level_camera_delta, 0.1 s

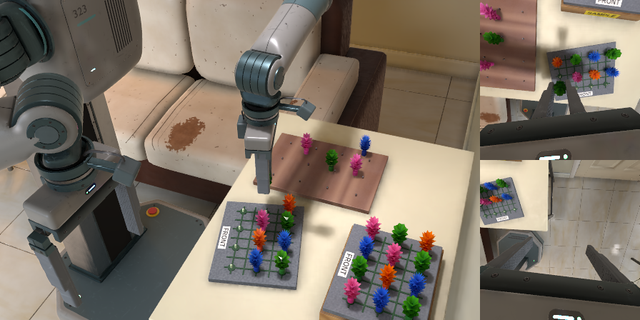R -234 595 474, 0 100 0, -49 0 -87, 128. L -2 759 787, 0 100 0, -16 0 -99, 26. Base. Camera 867, -5 66 75, 100 7 0

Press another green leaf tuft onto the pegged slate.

R500500500 L499507501500500500474 B500500500
